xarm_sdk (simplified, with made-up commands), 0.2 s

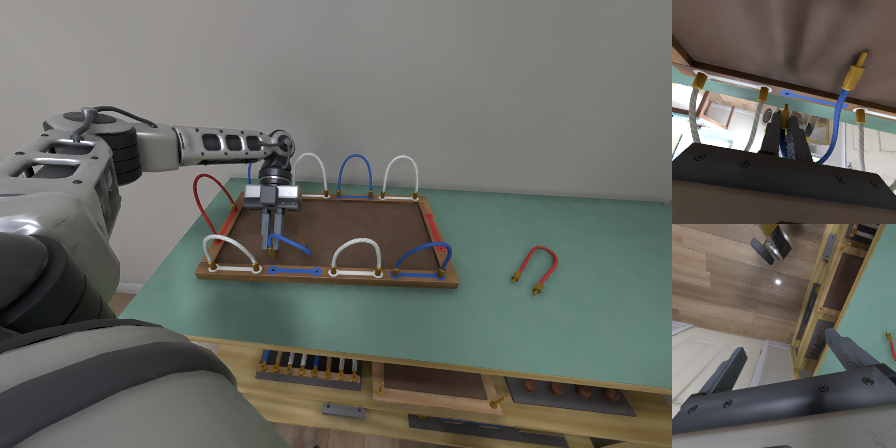R 301 -291 1054, 0 0 -100, 57 83 0, 110. L 327 368 922, -61 -40 -68, 55 -84 1, 11. Base. Head 35 41. Camera 108 49 1298, 61 44 -66, 58 -81 0
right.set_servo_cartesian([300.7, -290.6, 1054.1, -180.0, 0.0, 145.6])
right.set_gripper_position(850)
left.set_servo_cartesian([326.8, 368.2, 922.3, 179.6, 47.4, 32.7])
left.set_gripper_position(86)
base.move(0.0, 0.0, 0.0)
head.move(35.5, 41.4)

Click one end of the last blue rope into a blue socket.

right.set_servo_cartesian([300.7, -290.7, 1054.1, -180.0, 0.0, 145.6])
left.set_servo_cartesian([318.2, 363.3, 913.3, 179.5, 47.9, 32.7])
left.set_gripper_position(1)
